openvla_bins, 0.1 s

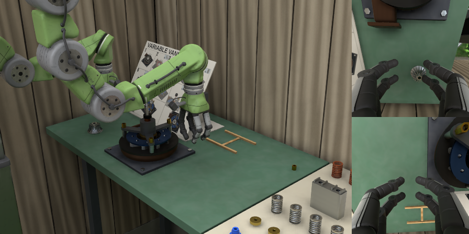R 59 59 1541, 3 92 40, -60 -30 74, 21, tips 18 -19 146, 18 18 147, -18 18 146, -18 -19 146. L -249 -25 1791, 3 92 39, -77 27 -57, 50, tips 18 33 146, 18 -33 147, -18 -33 146, -18 33 146. Base. Camera 773, -3 -92 -40

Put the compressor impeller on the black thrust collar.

128 128 128 128 128 128 43 128 128 128 128 128 128 128 128 128 128 128 128 119 133 133 127 116 123 101 128 128 128 128 128 128 128 128 128 128 128 128 128 128 128
